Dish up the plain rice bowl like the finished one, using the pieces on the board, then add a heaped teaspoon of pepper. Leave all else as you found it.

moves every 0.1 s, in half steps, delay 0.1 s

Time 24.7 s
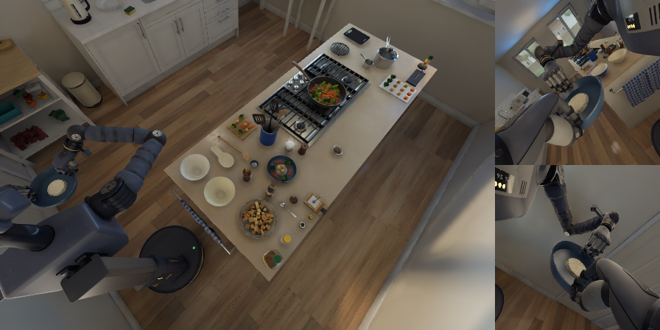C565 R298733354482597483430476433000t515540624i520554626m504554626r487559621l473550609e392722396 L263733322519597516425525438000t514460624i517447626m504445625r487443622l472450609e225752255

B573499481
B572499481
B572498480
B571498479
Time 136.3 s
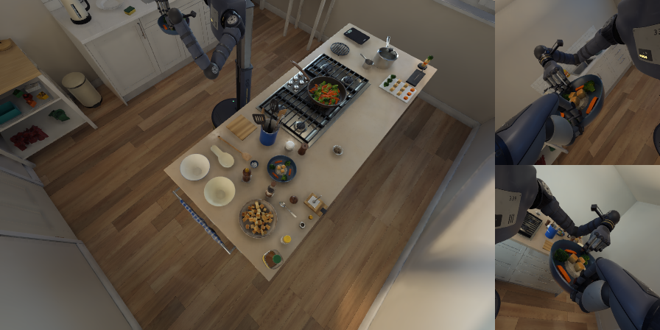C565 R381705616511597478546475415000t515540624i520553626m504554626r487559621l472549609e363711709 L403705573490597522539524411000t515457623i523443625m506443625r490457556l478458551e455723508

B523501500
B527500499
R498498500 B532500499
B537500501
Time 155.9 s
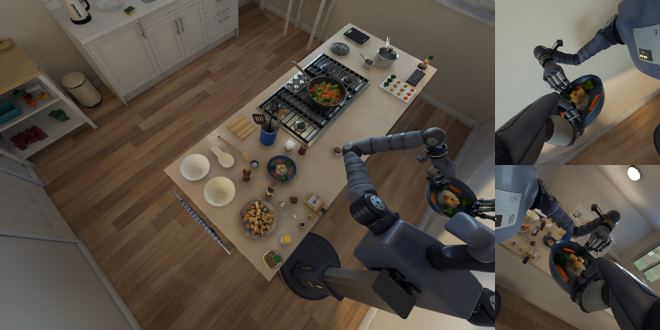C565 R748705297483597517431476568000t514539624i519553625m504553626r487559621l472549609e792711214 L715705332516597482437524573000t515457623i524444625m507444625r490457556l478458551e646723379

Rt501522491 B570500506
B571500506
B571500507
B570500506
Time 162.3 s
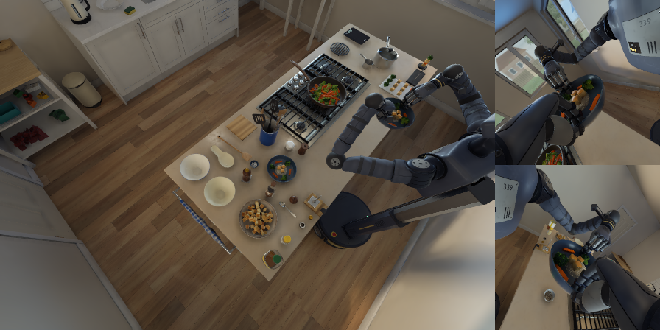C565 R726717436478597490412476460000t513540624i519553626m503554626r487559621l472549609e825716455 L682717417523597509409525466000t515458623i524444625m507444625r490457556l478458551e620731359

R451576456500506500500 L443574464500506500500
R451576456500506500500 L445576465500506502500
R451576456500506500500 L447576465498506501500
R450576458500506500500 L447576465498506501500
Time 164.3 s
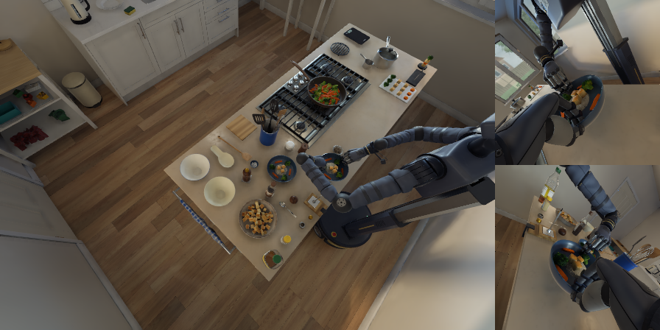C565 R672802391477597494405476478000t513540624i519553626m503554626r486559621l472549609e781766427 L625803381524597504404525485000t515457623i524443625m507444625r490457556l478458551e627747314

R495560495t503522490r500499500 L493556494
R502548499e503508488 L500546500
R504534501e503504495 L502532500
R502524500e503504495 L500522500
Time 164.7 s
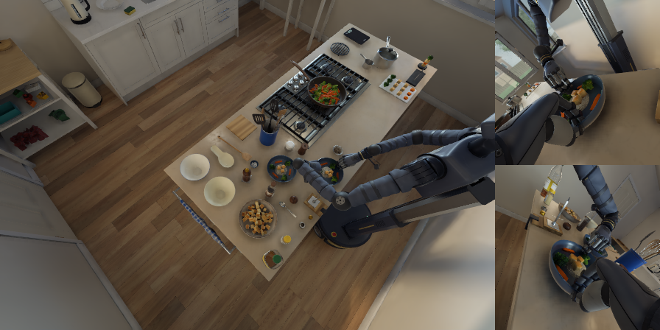C565 R671813390477597494405476478000t513540624i519553626m503554626r486560621l472549609e781768424 L624813381524597504404524485000t515457623i524444625m507444625r490457556l478458551e630751317

R502512500e503504497
Re502502499 L500500500
hold
hold
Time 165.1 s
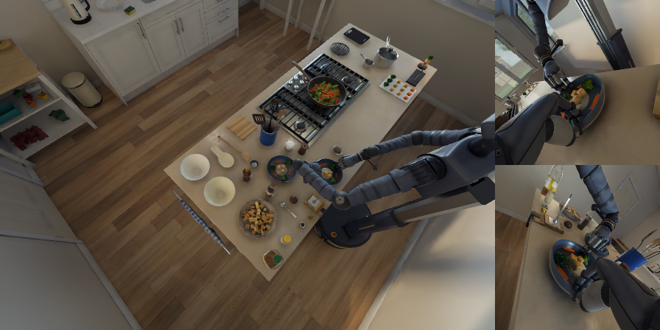C565 R671815390477597494405476478000t514540624i519554626m503554626r486560621l472549609e781769424 L624815381524597504404524485000t515457623i524443625m507444625r490457556l478458551e630752318

R502500500t501511496i501492497m501497499 Lt501490496i499506498m499506497
Rt500499500i500499500m500499500r500499500 Lt500499500i500501500m500501500
R502498500t500499500i500502500m500502500r500502500l500502500 Lt500501500i500498500m500498500
Rt500498500i499503500m500503500r500503500l500503500 Lt500502500i500497500m500497500
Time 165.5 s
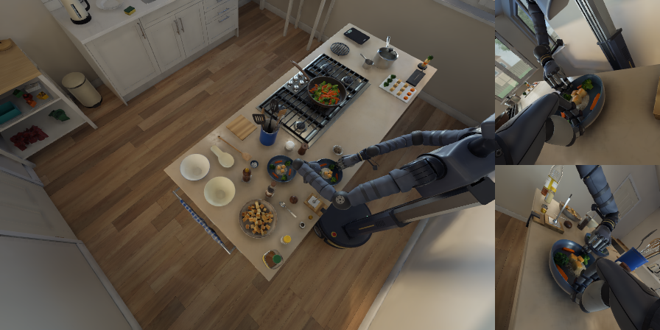C565 R671815390477597494405476478002t513538624i519555626m503555626r486560621l472549609e781769424 L624815381524597504404524485002t515459624i525442626m507443625r490457556l478458551e630751318

Rt500497499i499504499m500504499r500505500l500504500 Lt500503499i500496499m500496499
Rt500493500i500508500m500508499r500507500l499510500 Lt500507500i500496500m500496500r500501502l500501501
Rt501495501i501506500m500506500r501504500l500510500 Lt500507501i499498500r500503503l500501503
Rt501496501m501503500r501500500l500507500 Lt500506501r500502506
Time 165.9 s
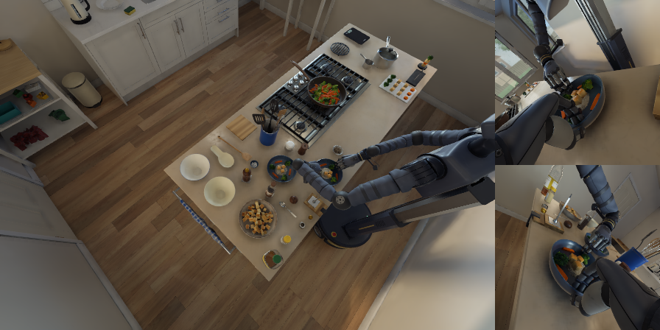C565 R671815390477597494405476478015t514533624i519562626m503562625r486567621l472559609e781769424 L624815381524597504404524485012t515465624i524438625m507438625r490458557l478459552e630751318

Ri501500500r501496500l500506500 Lm499500500r500501504l501502506
Ri501500500l500504500 Lt500502500l500500503
R500496500 L502496500r500500502l500500503
R500488500t501500500 L502488500r500500502l500500502
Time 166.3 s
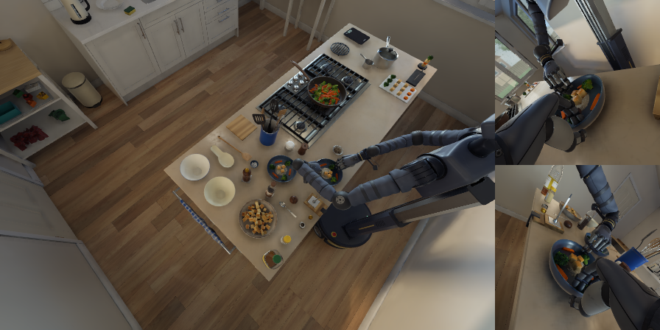C565 R671815390477597494405476478016t514532624i521563626m504563626r487563621l472564609e781769424 L624815381524597504404524485015t515468624i524438625m506438625r490460562l478460557e630751318

R500474500 L500474500r500500502l501501503
R500460500 L500460498r500500502
R500450498 L500450498r500500502
R502448499 L500448500r500500502
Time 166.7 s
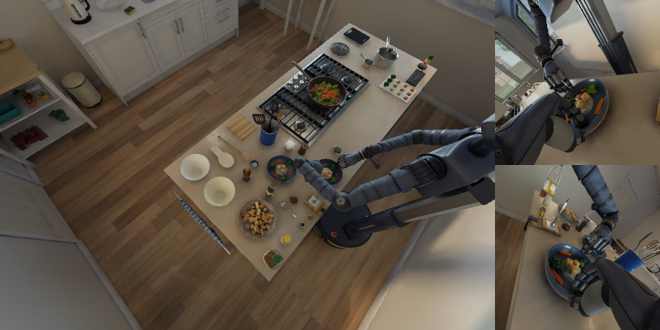C565 R671807390477597495405476478016t515531624i521563626m504563626r487563621l472565609e781768425 L624807381523597504404524485015t515468624i524438625m506438625r490460565l479461560e628748315

R500458500 L500460500
L502482500
R500496500 L500496500
hold
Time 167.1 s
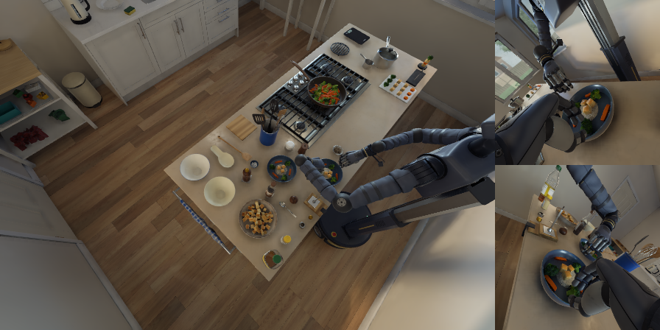C565 R671801390477597494405476478016t515531624i521563626m504563626r487563621l472565609e780767427 L624801381524597504404524485015t515468624i524438625m506438625r490460566l479461560e627746314

hold
R523498516 L519500498500492502500t500509500i500491500m500491500e501490478
R548496534500498498500 L542500495497480503500t500513500i500488500m500488500
R574494552501498494500e565470548 L568500491496468507500t500511500
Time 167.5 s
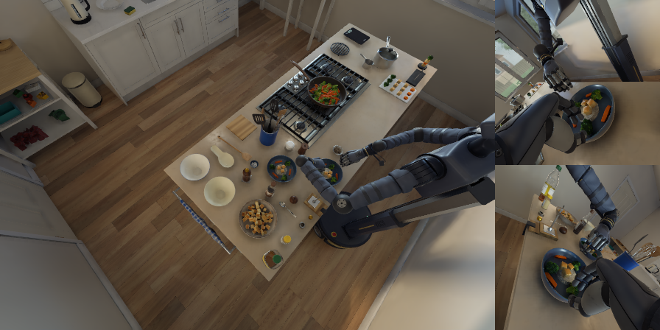C565 R678801395478597495405478477016t515532624i521563626m504563626r487563621l472565609e785765430 L630802380521598505406522475034t515478624i524429625m506429625r490460566l479461560e628745309

R593492567502498492500 L584500491498460510500
R602492573502496492500 L591502490498458510500i500498500
R604492573502496492500 L587506489496458507500
R604492575502496490500 L574510492496462507500
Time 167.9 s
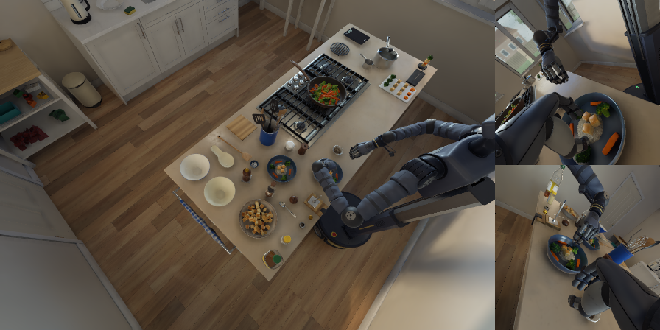C565 R698799409483598496405483475016t515532624i521563626m504563626r487563621l472565609e805755441 L646802378513599507415515450040t515481624i524426625m506426625r490460566l479461560e635741292

R603492577502496490500 L561510494497470505500
R603492577502496490500 L546508496497478503500
R604492575502496490500 L531506497500484502500
R604492575502496490500 L517504498500492502500
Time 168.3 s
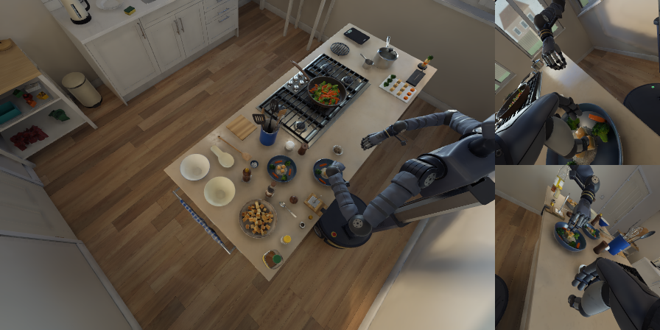C565 R721798426490599498404490472016t515531624i521563626m504563626r487563621l472565609e826740445 L657804377508599507425511434040t515481624i524426625m506426625r490460566l479461560e641741285

R602492575502496490500
R600492575502496490500 L500500500500500500500
R596494572502496492500
R586494563502496492500
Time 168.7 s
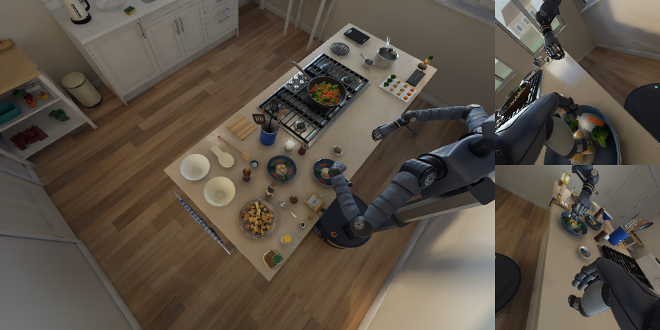C565 R743796442496600499405496470016t515531624i521563626m504563626r487563621l472565609e843728442 L657804377508599507426510434040t515481624i524426625m506426625r490460566l479461560e641741284

R573494550
R553496537501498496500
R535498527501498496500
R517498514
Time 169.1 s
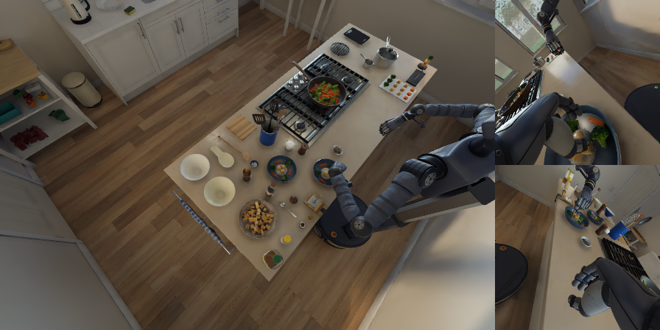C565 R756795451499600500405499468016t515532624i521563626m504563626r487563621l472565609e850723438 L657804377508599507426510434040t515481624i524426625m506426625r490460566l479461560e641741284

R503500505500500498500
hold
hold
L496518499
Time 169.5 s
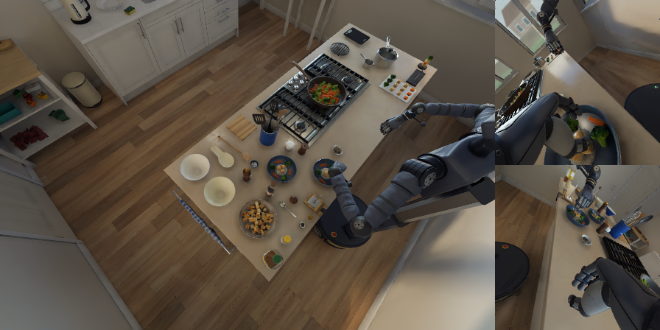C565 R756795452500600500405500468016t515532624i521563626m504563626r487563621l472565609e850723438 L657804377508599507426510434040t515481624i524426625m506426625r490460566l479461560e641741284

L494534499
L494538499
L496534499
L499526498
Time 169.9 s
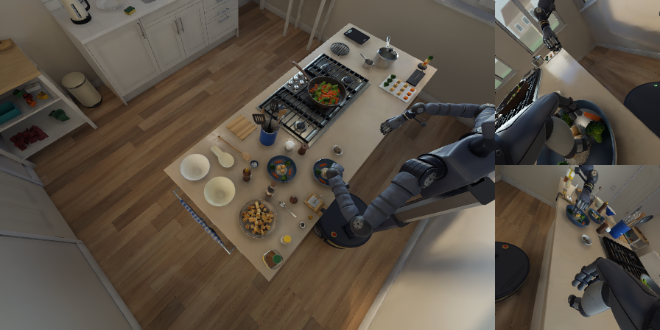C565 R756795452500600500405500468016t515532624i521563626m504563626r487563621l472565609e850723438 L656812377508599507426510434040t515481624i524426625m506426625r490460566l479461560e643745286

L500516500
L499508504
L499502506
L498500510
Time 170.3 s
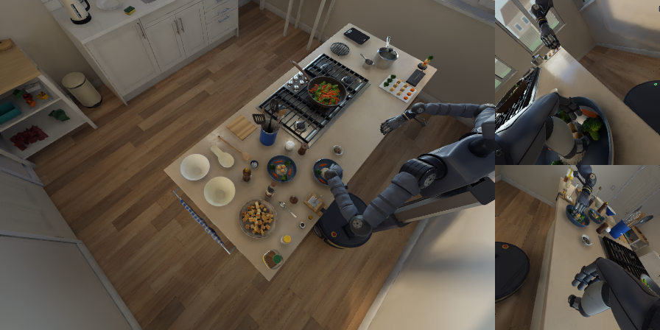C565 R756795452500600500405500468016t515532624i521563626m504563626r487563621l472565609e850723438 L656814378508599507426510434040t515481624i524426625m506426625r490460566l479461560e643746287

L497500512
L497500512
L497498512
L498498510
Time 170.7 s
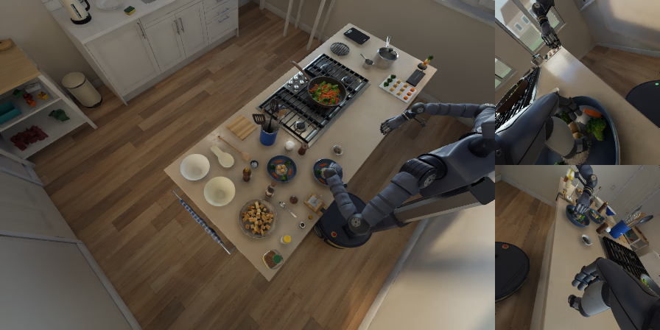C565 R756795452500600500405500468016t515532624i521563626m504563626r487563621l472565609e850723438 L655814380508599507426510434040t515481624i524426625m506426625r490460566l479461560e642747289

L499496504
L501476496
L503456486500502500500
L506458481500514500500
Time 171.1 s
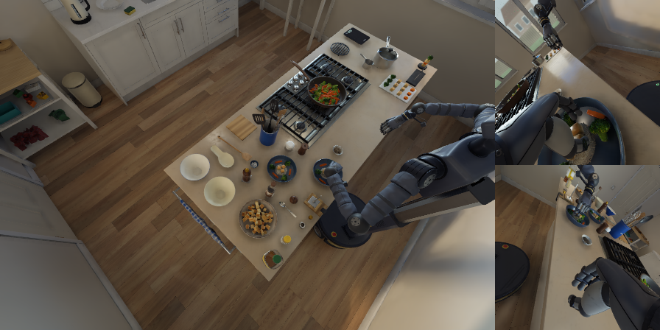C565 R756795452500600500405500468016t515532624i521563626m504563626r487563621l472565609e850723438 L655809380508599507425510434040t515481624i524426625m506426625r490460566l479461560e641744287

L509472479500526500500
L509482478500534502500
L510486476498536501500
L509490479498532500500
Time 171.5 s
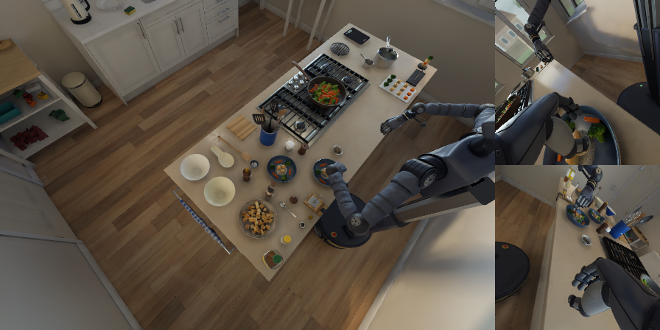C565 R756795452500600500405500468016t515532624i521563626m504563626r487563621l472565609e850723438 L657804374508600505412509453040t515481624i524426625m506426625r490460566l479461560e636739288

L508492485500524500500
L504496491500512502500
L503498497500504500500
hold
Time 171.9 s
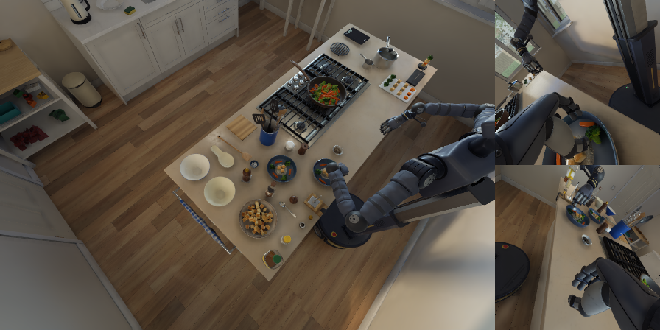C565 R756795452500600500405500468016t515532624i521563626m504563626r487563621l472565609e850723438 L659803372508600504407509464040t515481624i524426625m506426625r490460566l479461560e635738289

hold
L500520500498502500500
L500540498498504500500
L500544498
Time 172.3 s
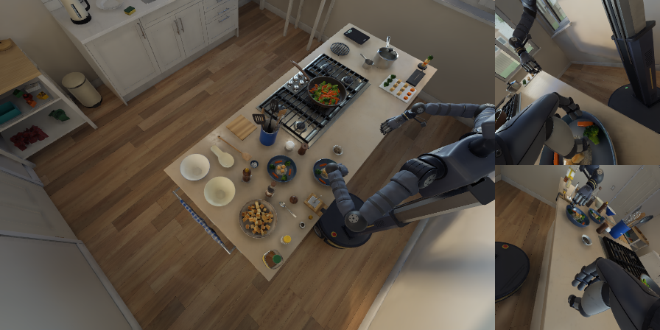C565 R756795452500600500405500468016t515532624i521563626m504563626r487563621l472565609e850723438 L659808372509600503407509465040t515481624i524426625m506426625r490460566l479461560e635740291

L500538498500502502500
L502530500
L500520500
L500510500
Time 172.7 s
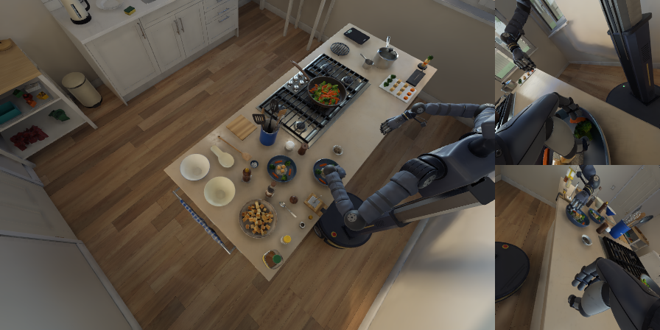C565 R756795452500600500405500468016t515532624i521563626m504563626r487563621l472565609e850723438 L658815372508600502406508466040t515481624i523427625m506426625r490460566l479461560e637744292

hold
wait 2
Lt500495500i500504500m500504500
hold
Li500504500m500504500
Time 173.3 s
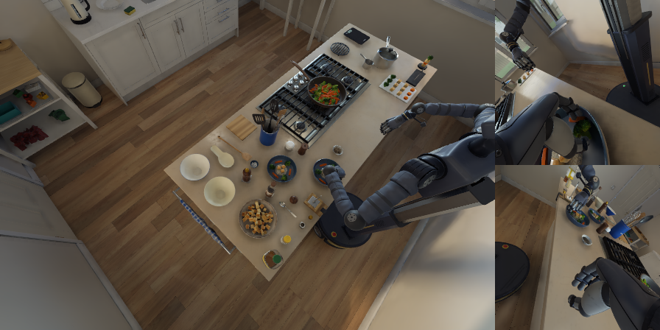C565 R756795452500600500405500468016t515532624i521563626m504563626r487563621l472565609e850723438 L659815372508600502406508466035t515479624i523429625m506428625r490460566l479461560e637744292

Lt500496500i500504500m500504500
Li500504500m500504500
Lt500497500i500504500m500504500
Lt500497500i500504500m500504500
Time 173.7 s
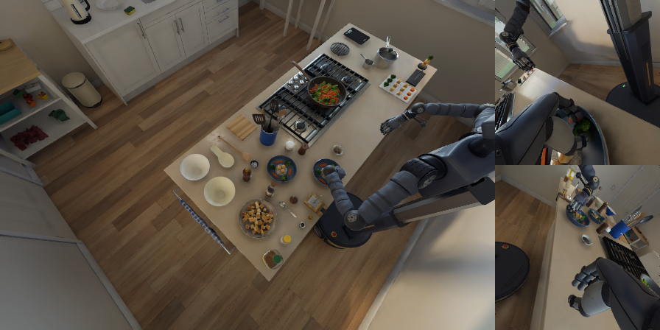C565 R756795452500600500405500468016t515532624i521563626m504563626r487563621l472565609e850723438 L659815372508600502406508466026t515475624i523434625m506433625r490460566l479461560e637744292

Lt500501500i500504500m500499500
Li500504500
Lt500496499i500500499m500502499l500500499
Lt500493499i500500499m500504499r500500497l500500498
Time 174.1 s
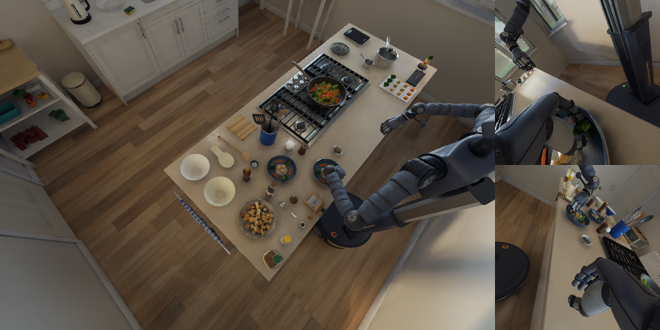C565 R756795452500600500405500468016t515532624i521563626m504563626r487563621l472565609e850723438 L659815372508600502406508466026t515476624i523437626m506432625r490460566l479461560e637744292

Lt500494499l501500497
Lm500502500r500500497
Lt500497500r500499498l501499498
Lr500499498l500499498
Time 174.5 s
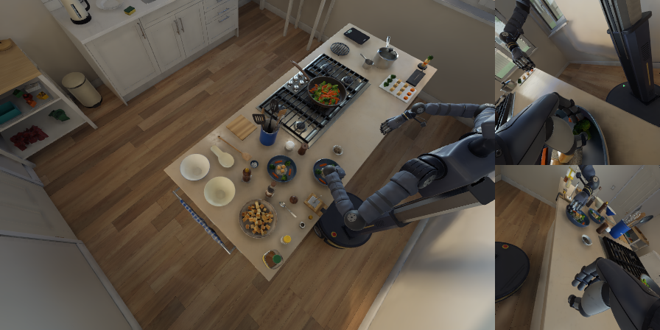C565 R756795452500600500405500468016t515532624i521563626m504563626r487563621l472565609e850723438 L659815372508600502406508466023t515473624i524436625m506434625r490460562l479461557e637744292

hold
L493498496500506500500
L481492492500516498500t500496499i500502500m500503499r500500499
L474492490500520498500
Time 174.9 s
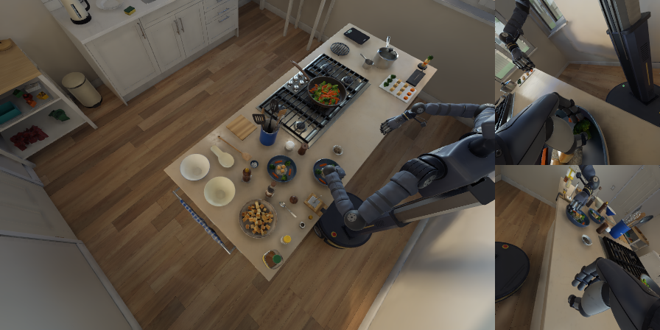C565 R756795452500600500405500468016t515532624i521563626m504563626r487563621l472565609e850723438 L658814371508600502405508469023t515473624i524436625m506434625r490459561l479460555e636743293

L475502492500520500500
L483508494500514502500
Lt500496499m500504499l500500499
hold
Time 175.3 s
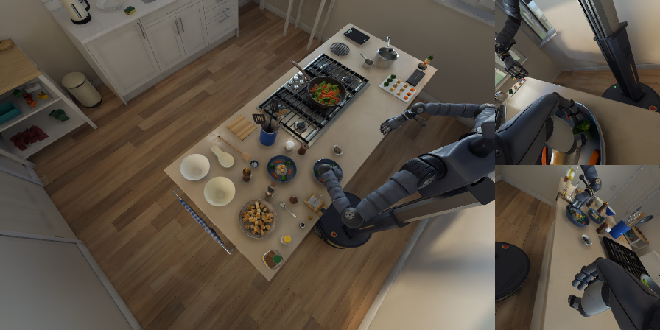C565 R756795452500600500405500468016t515532624i521563626m504563626r487563621l472565609e850723438 L653815370508600501402508481022t515473624i524437625m506434625r490459561l479460555e634743295

L500500500
Lt500495499i500502500
Lt500498500i500501500m500501500
L500498500t500501500i500499500m500499500
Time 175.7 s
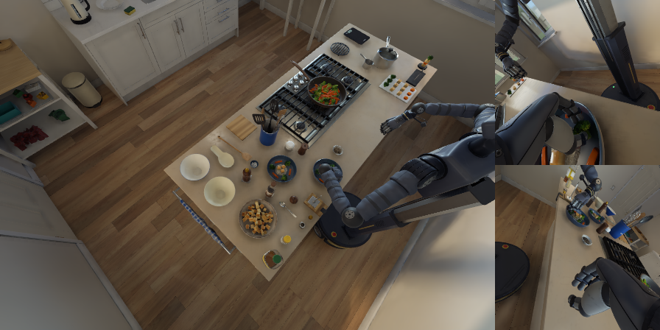C565 R756795452500600500405500468016t515532624i521563626m504563626r487563621l472565609e850723438 L653815370508600501402508481022t515473624i524437625m507435625r490459560l478460554e634743295

L500496500t500502500i500498500m500498500
L500494500t500503500i500497500m500497500
L500486500t500504500i500496500m500496500
L500472498t500504500i500493500m500494500r500500502l500500502
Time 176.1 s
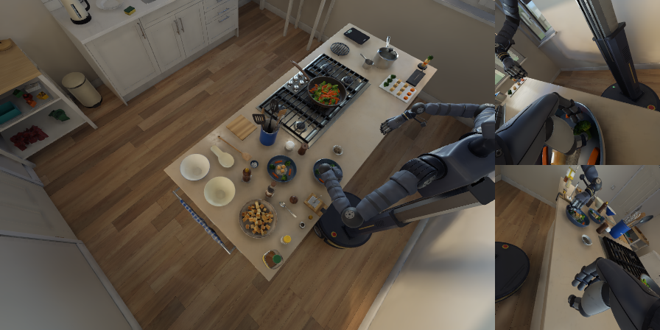C565 R756795452500600500405500468016t515532624i521563626m504563626r487563621l472565609e850723438 L653814370508600501402508481027t515475624i524435625m507432626r490459560l478460554e633742295

L500460500t500503500i500494500l500501504
L500454500t500502500
L513462505500504500500i500498500r500500502
L540482511500510500500r500500502l501500502
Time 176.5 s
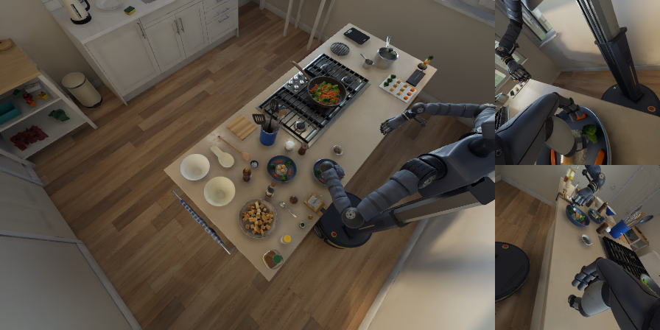C565 R756795452500600500405500468016t515532624i521563626m504563626r487563621l472565609e850723438 L653805370508600501402508481036t515479624i524428625m507427625r490459562l478461558e631737294

L561496520500514502500r500500502
L574502525499516504500r500500502
R502500500 L573512523499514504500
L559526518500512502500r500501501
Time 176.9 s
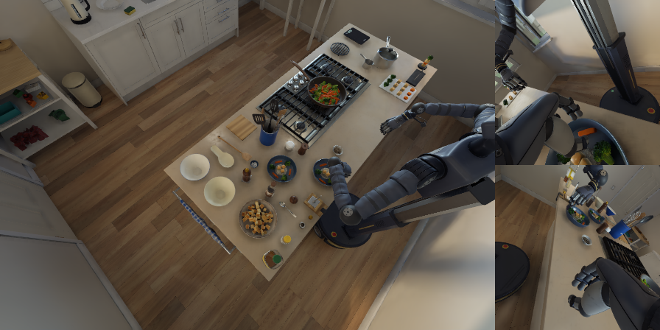C565 R756795452500600500405500468016t515532624i521563626m504563626r487563621l472565609e850723438 L669805375505600500400505493037t515479624i524427625m507427625r490459565l479461560e632745300

L539538511500508500500
L517544506500504500500
L504540501
L499530498
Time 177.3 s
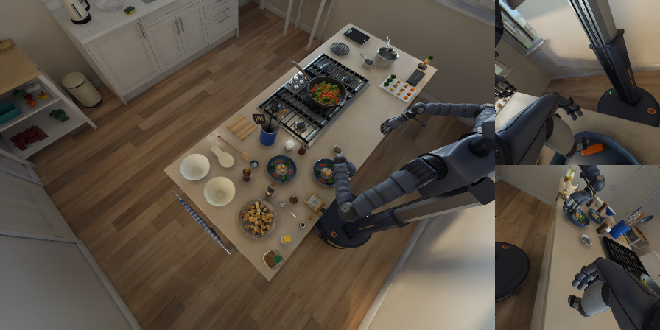C565 R756795452500600500405500468016t515532624i521563626m504563626r487563621l472565609e850723438 L674813377505600499400505497037t515479624i524427625m507427625r490460566l479461560e636752304

L499520498
L500514500
L500508502
L498504501
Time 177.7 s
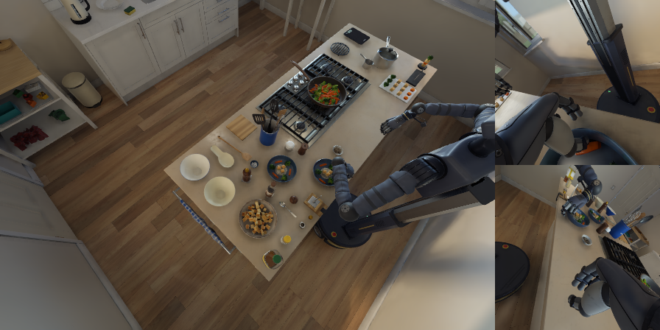C565 R756795452500600500405500468016t515532624i521563626m504563626r487563621l472565609e850723438 L674817377505600499400505497037t515479624i524427625m507427625r490460566l479461560e637753304

L495500503
L492500506
L492500506
L492500506
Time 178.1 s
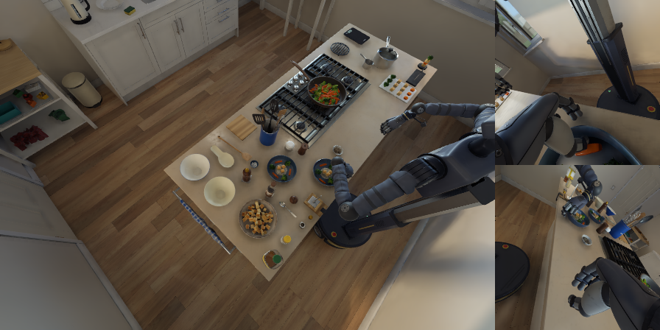C565 R756795452500600500405500468016t515532624i521563626m504563626r487563621l472565609e850723438 L672817378505600499400505497037t515479624i524427625m507427625r490460566l479461560e637754305

hold
L500496500
L502488499
L504474499
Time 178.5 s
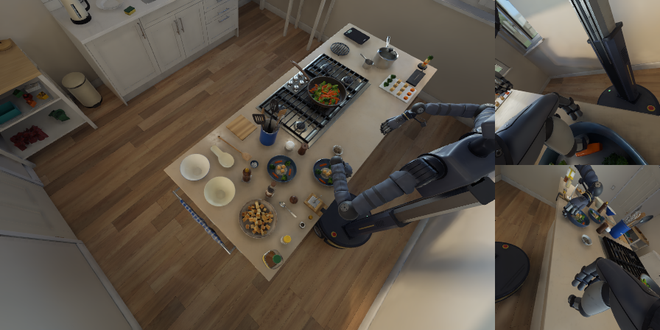C565 R756795452500600500405500468016t515532624i521563626m504563626r487563621l472565609e850723438 L672816378505600499400505497037t515479624i524427625m507427625r490460566l479461560e636753305

L502460499
L498446500
L496454499
L499476498
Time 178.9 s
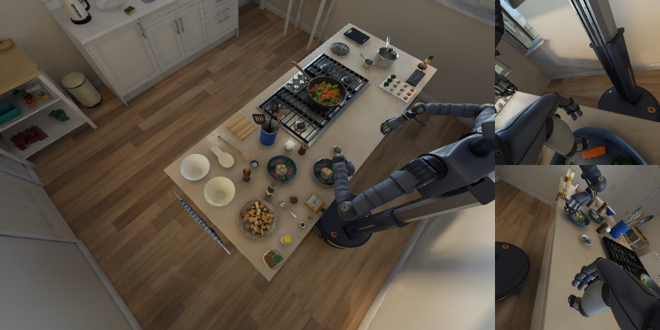C565 R756795452500600500405500468016t515532624i521563626m504563626r487563621l472565609e850723438 L672807378505600500400505497037t515479624i524427625m507427625r490460566l479461560e633749305

hold
L502500500
Le506508499
hold
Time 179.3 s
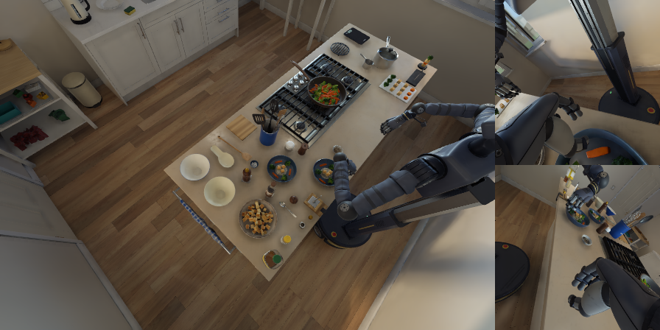C565 R756795452500600500405500468016t515532624i521563626m504563626r487563621l472565609e850723438 L672805378505600499400505497037t515479624i524427625m507427625r490460566l479461560e633749304

hold
L491500504500490500500
L484498509500480500500
L481496512502470499500
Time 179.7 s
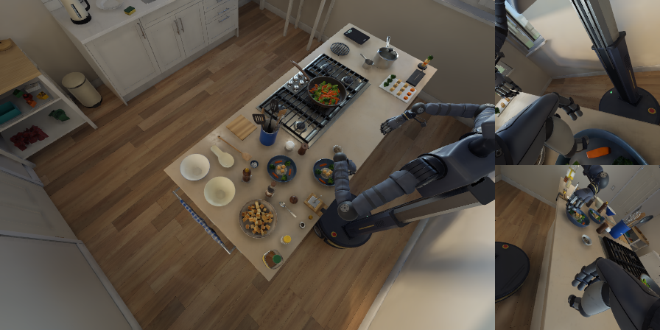C565 R756795452500600500405500468016t515532624i521563626m504563626r487563621l472565609e850723438 L671805379505600500401505491037t515479624i524427625m507427625r490460566l479461560e634749303

L478496513502464499500
L476498513500462498500
L476498513500462498500
L479500512500464500500
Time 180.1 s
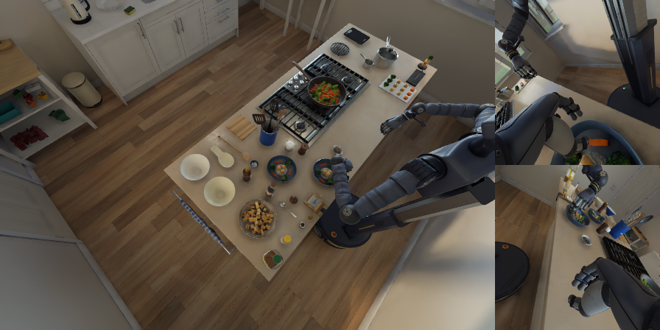C565 R756795452500600500405500468016t515532624i521563626m504563626r487563621l472565609e850723438 L666805381507600502406507465037t515479624i524427625m507427625r490460566l479461560e635746298

L483506510502468500500
L488526509502478500500
L490544506
L493540504
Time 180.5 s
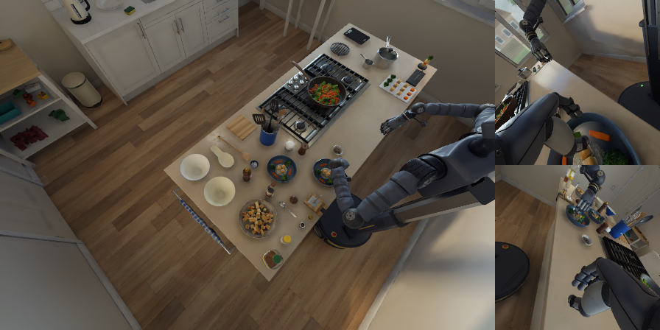C565 R756795451500600500405500468016t515532624i521563626m504563626r487563621l472565609e850723438 L662809384506600504415507447037t515479624i524427625m507427625r490460566l479461560e638748295

L498528501500500500500
L500518500
L500510500
L500504502
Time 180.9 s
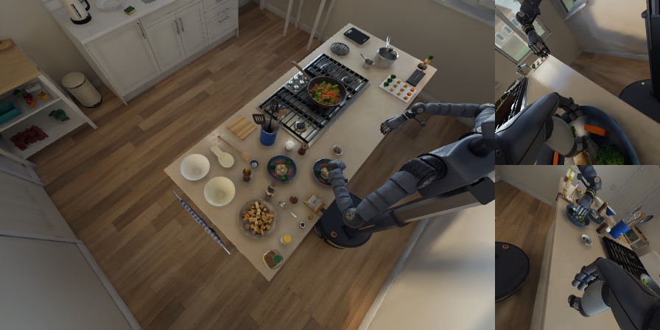C565 R756795452500600500405500468016t515532624i521563626m504563626r487563621l472565609e850723438 L662814384506600504415507447037t515479624i524427625m507427625r490460566l479461560e639750296

L497502505
L494500509
L493500513
L495500511
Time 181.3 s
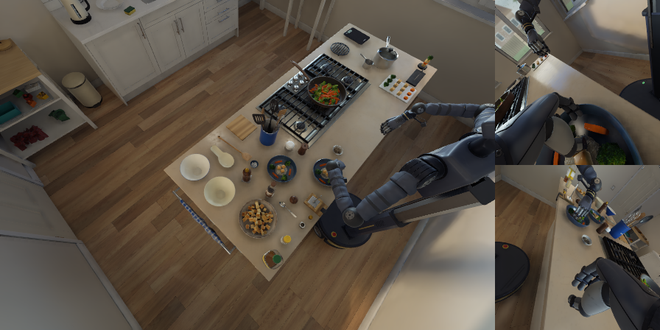C565 R756795452500600500405500468016t515532624i521563626m504563626r487563621l472565609e850723438 L661815386506600504415507447037t515479624i524427625m507427625r490460566l479461560e639751298

L496498509
hold
L500494498
L503482495
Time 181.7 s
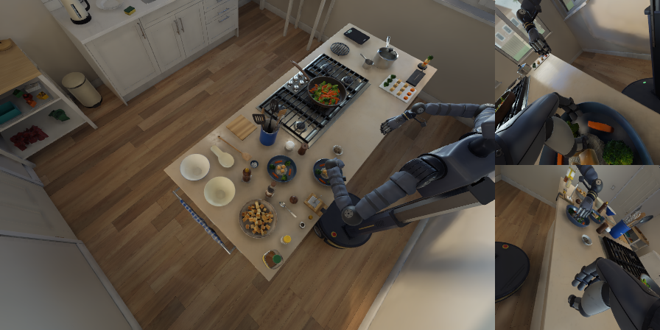C565 R756795452500600500405500468016t515532624i521563626m504563626r487563621l472565609e850723438 L660814387506600504415507447037t515479624i524427625m507427625r490460566l479461560e639752299

L501468494
L499456494
L499452494
L499470496
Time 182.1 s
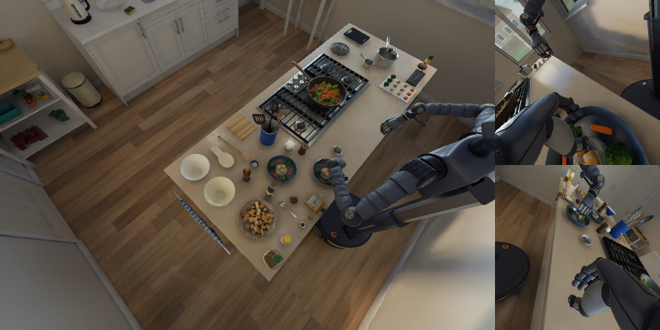C565 R756795452500600500405500468016t515532624i521563626m504563626r487563621l472565609e850723438 L660805386506600504415507447037t515479624i524427625m507427625r490460566l479461560e636747296

L499490498
hold
hold
L496500493495504495500t500504500i500496500m500496500
